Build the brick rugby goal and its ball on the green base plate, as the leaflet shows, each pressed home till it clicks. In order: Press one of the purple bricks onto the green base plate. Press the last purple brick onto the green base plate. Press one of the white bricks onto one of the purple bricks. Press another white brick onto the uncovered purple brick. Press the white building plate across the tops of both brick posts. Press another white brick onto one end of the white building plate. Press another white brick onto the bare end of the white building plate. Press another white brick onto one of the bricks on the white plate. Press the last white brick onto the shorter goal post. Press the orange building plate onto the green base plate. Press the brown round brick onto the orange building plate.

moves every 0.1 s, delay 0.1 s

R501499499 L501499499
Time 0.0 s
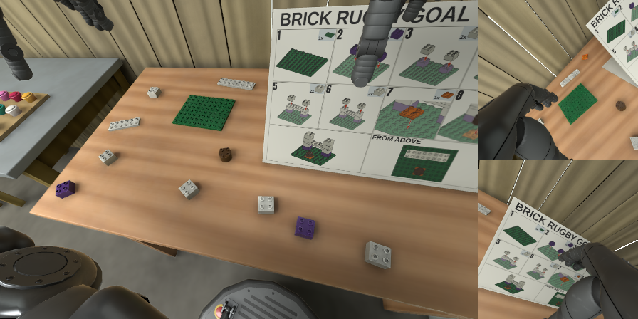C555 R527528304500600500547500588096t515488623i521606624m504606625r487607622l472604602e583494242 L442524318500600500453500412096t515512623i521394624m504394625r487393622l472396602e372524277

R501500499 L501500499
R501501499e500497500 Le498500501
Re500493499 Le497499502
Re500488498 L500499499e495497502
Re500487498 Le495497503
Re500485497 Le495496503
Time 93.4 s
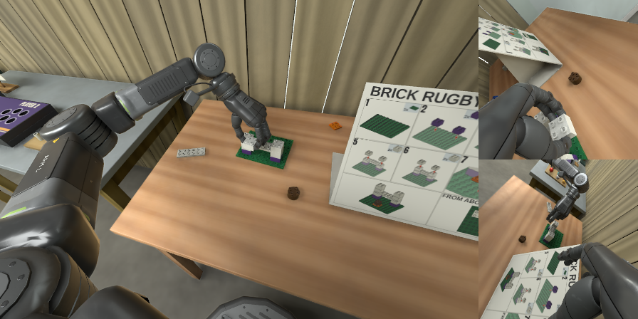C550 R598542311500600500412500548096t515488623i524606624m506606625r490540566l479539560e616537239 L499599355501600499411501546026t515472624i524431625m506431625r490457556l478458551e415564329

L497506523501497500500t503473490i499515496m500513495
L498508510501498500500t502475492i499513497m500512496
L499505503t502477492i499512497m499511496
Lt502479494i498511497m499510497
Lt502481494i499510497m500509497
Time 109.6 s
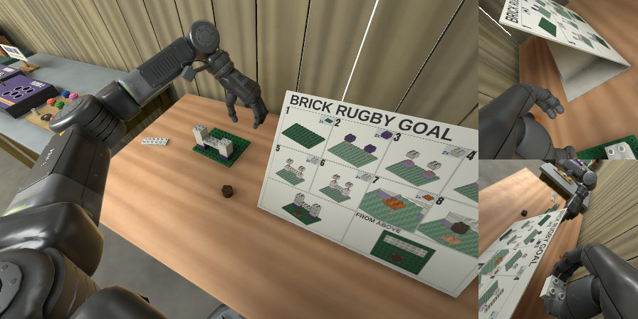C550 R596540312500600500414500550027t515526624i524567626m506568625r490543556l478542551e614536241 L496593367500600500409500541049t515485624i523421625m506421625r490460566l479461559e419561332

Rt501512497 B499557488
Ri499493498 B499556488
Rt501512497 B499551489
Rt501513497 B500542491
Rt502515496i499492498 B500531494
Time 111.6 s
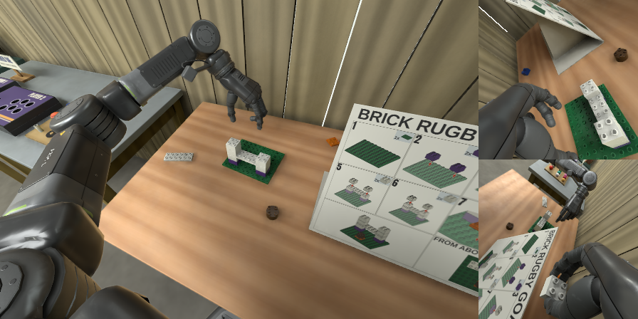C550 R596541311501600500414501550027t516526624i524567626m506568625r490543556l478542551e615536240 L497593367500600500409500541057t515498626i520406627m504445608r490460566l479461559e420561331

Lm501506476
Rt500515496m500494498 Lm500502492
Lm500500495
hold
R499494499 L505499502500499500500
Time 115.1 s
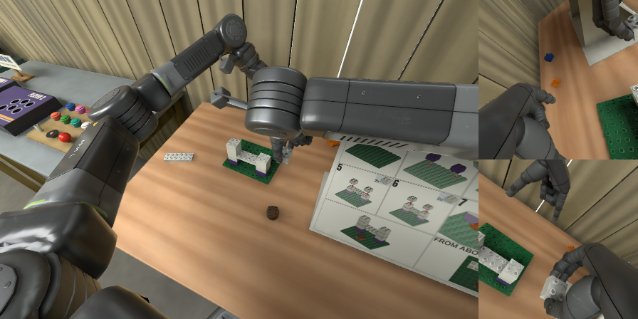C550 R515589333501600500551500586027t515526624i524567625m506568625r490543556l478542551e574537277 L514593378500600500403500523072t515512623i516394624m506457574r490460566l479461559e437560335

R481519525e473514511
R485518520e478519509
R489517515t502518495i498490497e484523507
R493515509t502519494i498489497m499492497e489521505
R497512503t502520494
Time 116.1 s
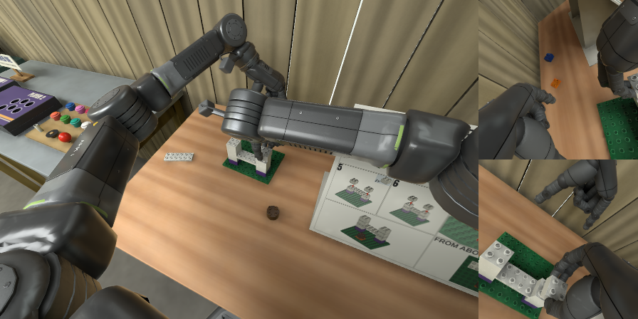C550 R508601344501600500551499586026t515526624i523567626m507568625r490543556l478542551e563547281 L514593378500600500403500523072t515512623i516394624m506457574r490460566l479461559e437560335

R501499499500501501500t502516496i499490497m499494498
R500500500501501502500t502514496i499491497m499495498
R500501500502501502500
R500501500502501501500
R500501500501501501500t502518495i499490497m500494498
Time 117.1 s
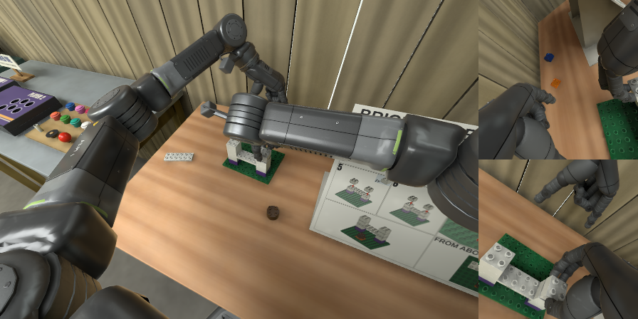C550 R508603345498600502553499585026t515526624i524567625m506568625r490543556l478542551e564549281 L514593378500600500403500523072t515512623i516394624m506457574r490460566l479461559e437560335

R501504498t504530489i497484495m499487495r499500500e499509501
R501507498t505540482i497478492m499482492
R501509498
R501511498t505540482i497477492
R501510499
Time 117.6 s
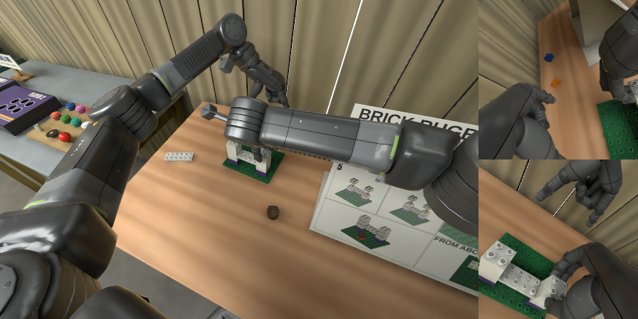C550 R508604345498600503553499585025t515527624i524567625m506567625r490543556l478542551e564551281 L514593378500600500403500523072t515512623i516394624m506457574r490460566l479461559e437560335

R501511499i497478492m499481492
hold
hold
R501504498
R501499498t504532488i498484495m500486495
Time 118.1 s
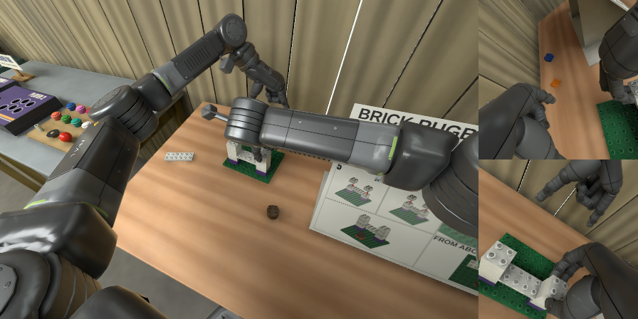C550 R507604345498600503553499585025t515527624i523566625m505567624r490543556l478542551e564552282 L514593378500600500403500523072t515512623i516394624m506457574r490460566l479461559e437560336

R501499498t501511498i499494499m500495499
R501499498t500499500i500501500m500501500
Ri500501500
Rt500499500i500502500m500502500
Rt500499500i500502500m500502500
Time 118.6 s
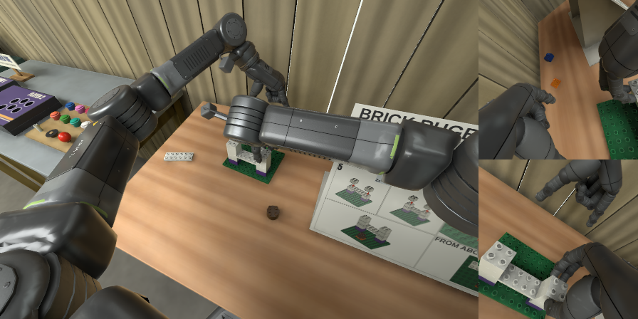C550 R507604344498600502553499585030t515524625i523569625m505569625r490543556l478542551e564551281 L514592378500600500403500523072t515512623i516394624m506457574r490460566l479461559e437559335

Rt500494500i500506500m500506500r500499501l500499501
Rt500493499i500506500m500506500r500499504l500499504
Rt500496500i500503500m501504500l500499503
Ri500501500m501500500r500499507l501499505
Rt500501500l501499504
Rr500499505l501499504
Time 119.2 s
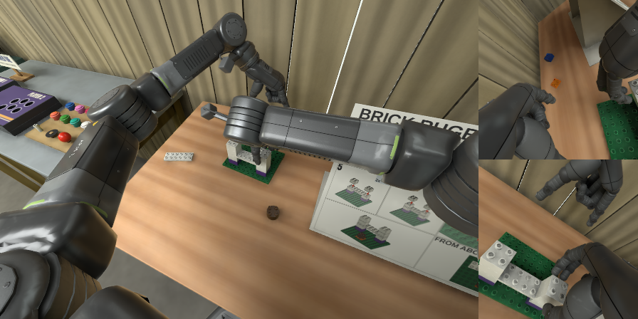C550 R508604344498600502553499585041t515518624i523574625m506574625r490541562l478540556e564551281 L514592378500600500403500523072t515512623i516394624m506457574r490460566l479461559e437559335

Rr500500502
Rr500500502
R500497498t500497500i500503500m500504500l500500501
R501489497t500496500i500505500m500505500
R501479493 L501499498t500492502i500502501
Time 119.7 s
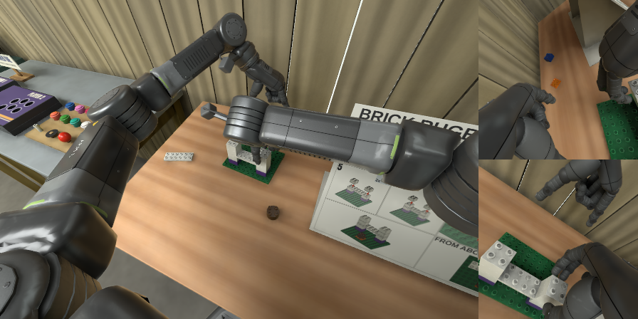C550 R507603344498600502553499585043t515518624i523575625m506575625r490541566l478539559e564551281 L514592378500600500403500523072t515512623i516394624m506457574r490460566l479461559e437559335

R504473481 L506501498t500486502i499508502
R506472467 L512503498500499500500t500485500i499511501
R508474455500499500500e521476492 L519506497500498500500t500488496i500512501
R510479449499498499500e523470489 L523507496500497500500t500491491i500511495
R514482447e524467486 L527509496501495500500t501488483i500512488
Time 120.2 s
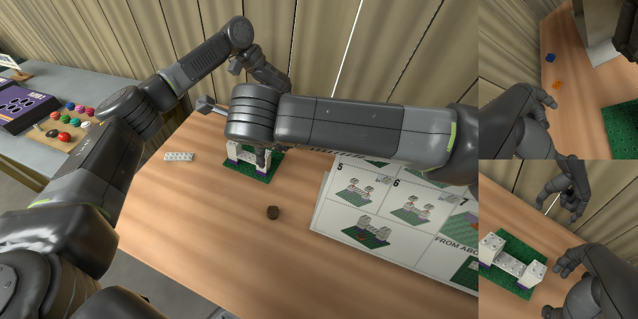C550 R510590328498600503552499586048t515515624i523579625m506579625r490541566l478539560e573540277 L521595377500600500402500521046t515494621i515409625m506457574r490460566l479461559e441560335

R518482447498498499500e526469483 L531511496501493500500i501512483
R526482452498498499500e531472479 L534512496500491500500t500495491i501509486
R534482456e535471473 L536513497500490500500t500497497i501503493
R540483462498499500500e539476468 L536513496501489500500t500498499i500501500
R543484467498498500500e541485465 L535512496501488500500t500490498i501507498m500500498r500500498l500500499
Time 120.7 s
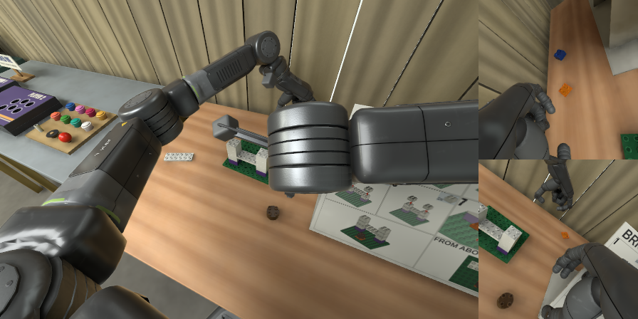C550 R524582305499600501549499587049t515515624i523579625m506579625r490541566l478539560e589526266 L538602376500600500400500505029t516483607i516422608m506457574r490460566l479461559e452563335

R543485472 L535512496500487500500t500498499i500503499m501500500r500501500l500500501
R540487477499499499500 L535512496500487499500t500493498i501508497m500500498r500500498l500500499e525501498
R531488482 L536511496501488499500t500504501i500497501m500500501r500500501l500500501
R521492487 L534511496501489500500t500504501
R511496493 L533513496500491500500i499495501
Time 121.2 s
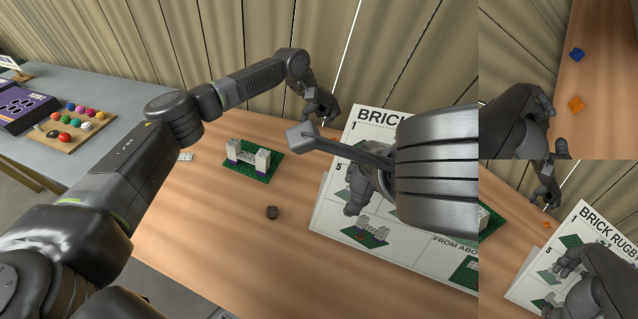C550 R541576294500600500548500588049t515515624i523579625m506579625r490541566l478539560e605524250 L556609374500600500401499484024t516480606i517426607m506457574r490460565l478461559e465563334

L530513497500492500500
L525512497501494499500
L520510497501495499500
L512509498
R499498499 L506508499
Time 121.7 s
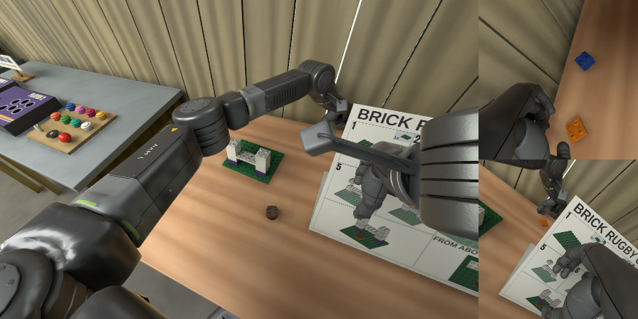C550 R542575294500600500548500588049t515515624i523579625m506579625r490541566l478539560e606524249 L568615373500600500403500474027t516483607i516424607m506456574r490460566l478461560e477565329

L502505499
hold
hold
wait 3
R499500500 L498499500
hold
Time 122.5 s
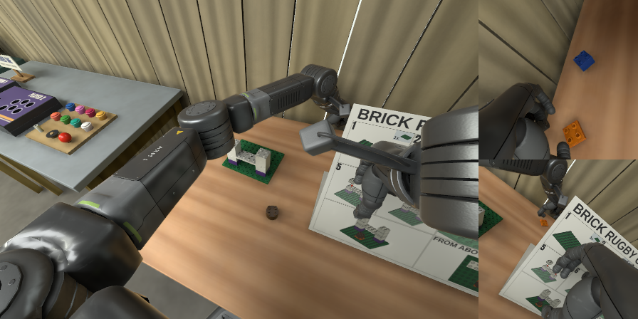C550 R542575294500600500548500588049t515515624i523579625m506579625r490541566l478539560e606524249 L569617373500600500403500474027t516483607i516424607m506456574r490460566l478461560e478566329

hold
R499499499
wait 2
R499499499 L499506497
L499514496
L498520496
L499520498
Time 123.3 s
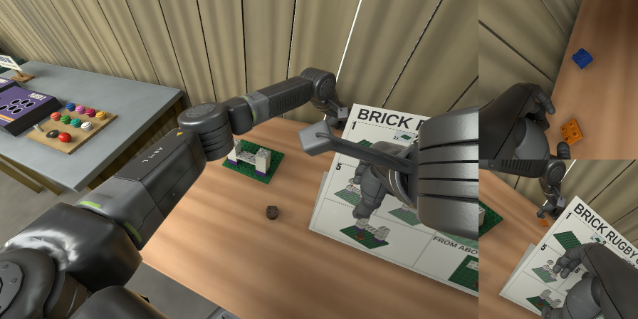C550 R542575294500600500548500588049t515515624i523579625m506579625r490541566l478539560e606524249 L568620373500600500403500474027t516483607i516424607m506456574r490460566l478461560e477568329

L499517499
L499511499
L499505499
hold
hold
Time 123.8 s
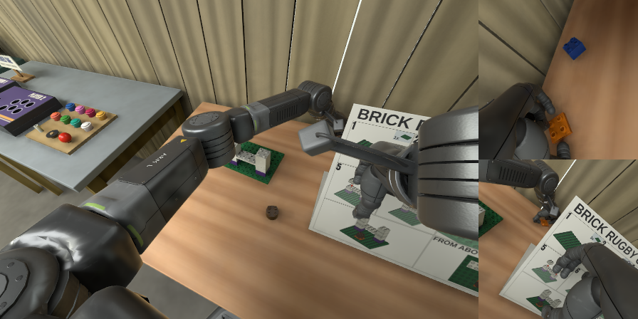C550 R542575294500600500548500588049t515515624i523579625m506579625r490541566l478539560e606524249 L568627372500600500403500474027t516483607i516424607m506457574r490460566l478461560e478572328

Lt500497500i500502501
Lt501494500i501505501
hold
Li501505500
Li500505500
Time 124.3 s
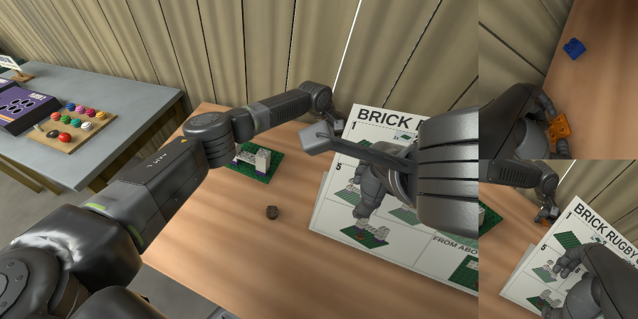C550 R542576294500600500548500588049t515515624i523579625m506579625r490541566l478539560e606525249 L568627372501600500403501474020t517477607i517428607m506457574r490460566l478461560e478572328

Li500505500
Lt499504500i500505500
Li500504501
Lt500499500i500501500l501500499
Lt500496500i500501500m500500497r500500497l501500497
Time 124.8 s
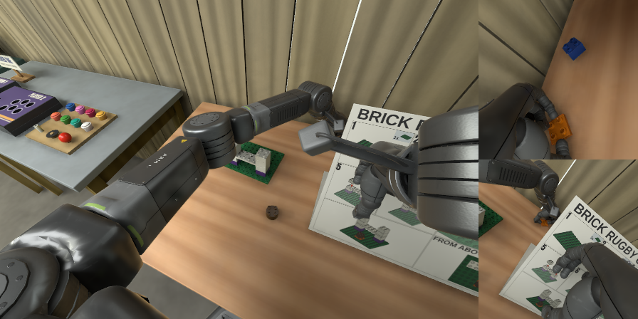C550 R542575294500600500548500588049t515515624i523579625m506579625r490541566l478539560e606525249 L568627372500600500403500474019t516480606i517434607m506457574r490460566l479461560e478572328

L498500499
L498498499i500502499m500500497r500500497
L499496500t500498499m500500497r500500497l500500498
L499492500t501498499i501503499m500500497
L499488499500501500500
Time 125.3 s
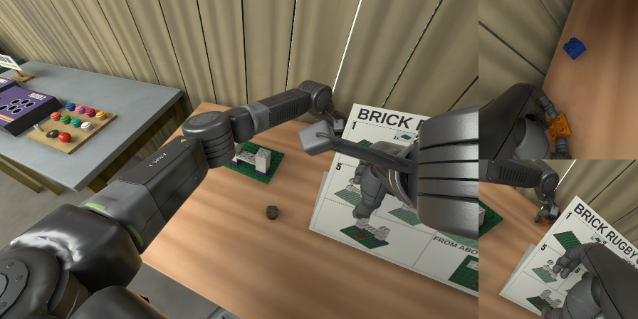C550 R542575294500600500548500588049t515515624i523579625m506579625r490541566l478539560e606524249 L568626372500600500403500474016t516476606i517433607m506456570r490460562l479461556e478571328

L497483498m500500498r500499499l500499499e497489504
L493479498500503500500
L479480497500506500500
L465485495499511500500
L453490494498515500500
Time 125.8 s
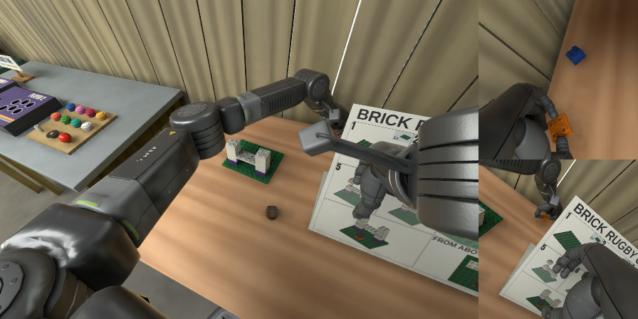C550 R542575294500600500548500588049t515515624i523579625m506579625r490541566l478539560e605525249 L561618372500600500402500482016t517476606i518433607m506456567r490459561l479460555e468568332

L448494493498519500500
L446497492497520501500
L446498492497521501500
L447499492497521500500e464502501
L447499492498521500500
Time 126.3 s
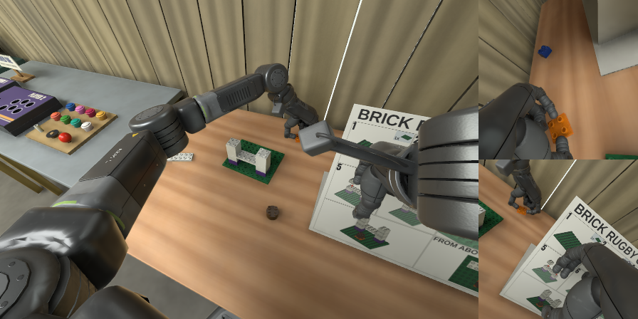C550 R542575294500600500548500588049t515515624i523579625m506579625r490541566l478539560e606524249 L534616368499600497401499517016t517476606i518433607m506456567r490459561l479460555e447570334

L447499492498521500500
L447500492498521501500
L452503493498518501500
L459505494498514501500
L472510495498509501500
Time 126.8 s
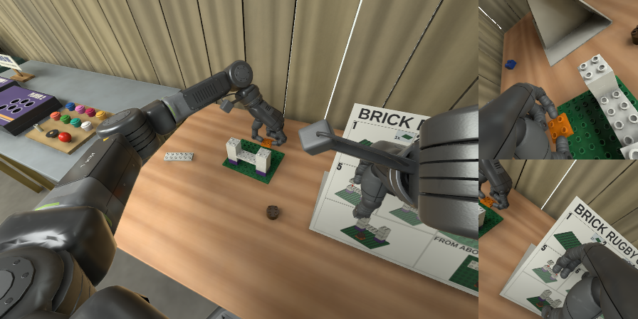C550 R542575294500600500548500588049t515515624i523579625m506579625r490541566l478539560e606524249 L509617365497600495412500547016t517476606i518433607m506456567r490459561l479460555e432571333

L485512497499505500500
L495509498
L499503499500501501500
Lt499499499r500499499l500500499
hold
